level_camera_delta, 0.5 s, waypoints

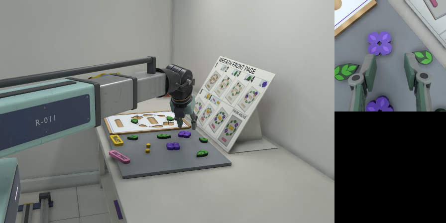R 77 401 1152, 19 83 53, 94 1 -34, 39. Base. Camera 476, 1 30 96, 100 -2 0

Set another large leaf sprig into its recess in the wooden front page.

R535513371500531499500
